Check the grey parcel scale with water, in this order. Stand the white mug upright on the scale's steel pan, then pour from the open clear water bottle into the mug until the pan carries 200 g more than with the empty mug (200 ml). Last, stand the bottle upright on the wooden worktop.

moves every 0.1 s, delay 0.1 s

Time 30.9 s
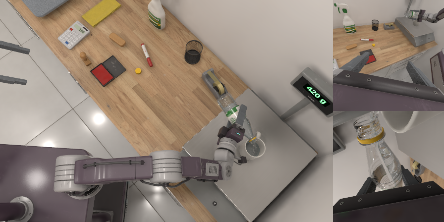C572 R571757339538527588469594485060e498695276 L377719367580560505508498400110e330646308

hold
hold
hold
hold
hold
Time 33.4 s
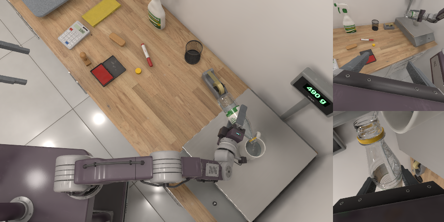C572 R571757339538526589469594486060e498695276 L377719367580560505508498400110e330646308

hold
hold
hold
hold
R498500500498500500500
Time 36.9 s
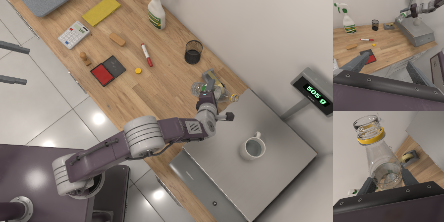C572 R546755362527558577531570436060e484672294 L377719367579560505508498400110e330646308

R479498515494487489500
R479498515495486489500
R480498515496486489500
R480498515496486488500
R480498514496487488500
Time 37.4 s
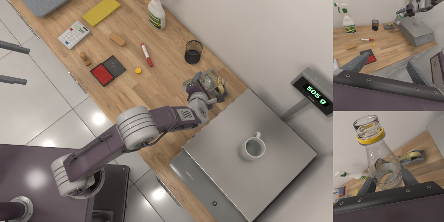C572 R536755371520562576559554440060e480669298 L377719367579560505508498400110e330646308

R479498515497487488500
R479497515498486488500
R479497515498486488500
R479497516499486488500
R479497517500486488500
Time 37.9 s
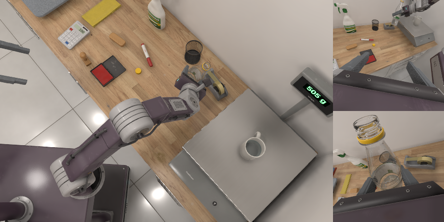C572 R526755379516562577582534455060e476668303 L377719367579560505508498400110e331646308

R477498518500486488500
R476499518501486488500
R475500519502487488500
R473502521502487488500
R471506523502487488500
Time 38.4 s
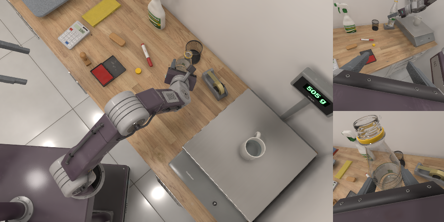C572 R515755390510559580596514478060e473668308 L377719367579560505508498400110e331646308

R469512524502487490500
R468522525502489494500
R470532523501492498500
R476541518501494500500
R482546512500495500500
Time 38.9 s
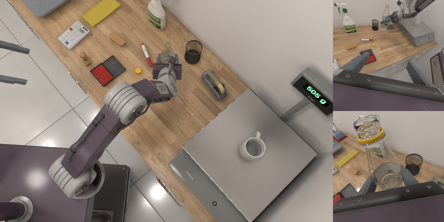C572 R500765403501556583600500498060e471676318 L377719367579560506508498400110e331646308

R489546506500497500500
R494542502500498500500
R498533499
R499524498
R499515498
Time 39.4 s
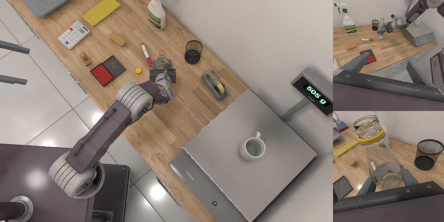C572 R494787408496556583600500504060e475695326 L377719367579560506508498400110e331646308

R499509498
R499505498
R500504499500500500540
R500502499500500500540
R499500499500500500540
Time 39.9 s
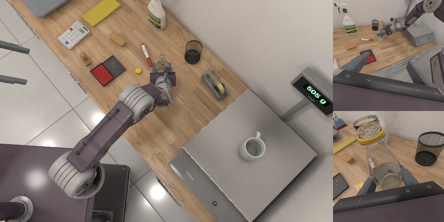C572 R494793407496556583600500504060e475700326 L377719367580560505508498400110e331646308

R499500499500501500540
R499499499500500500512
hold
hold
hold
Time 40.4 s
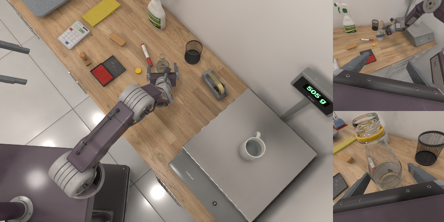C572 R495794407496556583600500504110e475700326 L377719367580560505508498400110e331646308

R499493491
R500488483
R500482474
R500477467
R501474462500500500500
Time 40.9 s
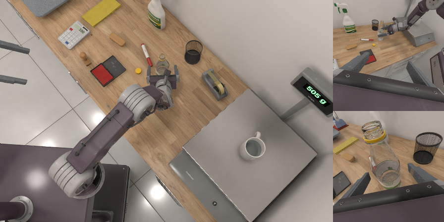C572 R495790401497556583600500504110e477695323 L377719367580560505508498400110e331646308

R501473460
R500473461
R500476464
R500480471
R500485479
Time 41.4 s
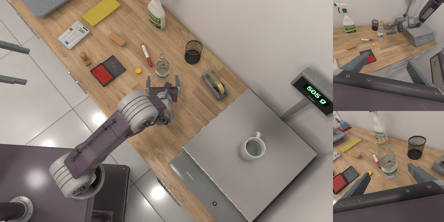C572 R495776382497556583600500503110e479679311 L377719367580560505508498400110e330646308

R499491488
hold
hold
hold
hold
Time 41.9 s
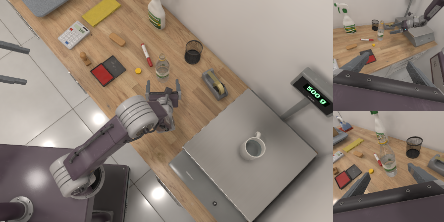C572 R496773376497556583600500504110e479675307 L377719367580560505508498400110e330646308

hold
hold
hold
hold
hold
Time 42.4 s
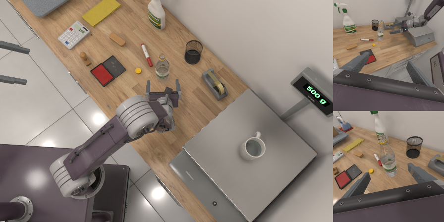C572 R496773376497556583600500504110e479675307 L377719367580560505508498400110e330646308

hold
hold
hold
hold
hold
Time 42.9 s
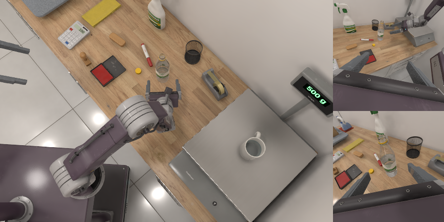C572 R496773376497556583600500504110e479675307 L377719367580560505508498400110e330646308

hold
hold
hold
hold
hold
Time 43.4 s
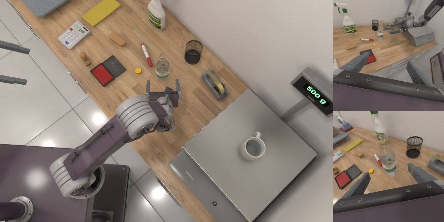C572 R496773376497556583600500504110e479675307 L377719367580560505508498400110e330646308

done
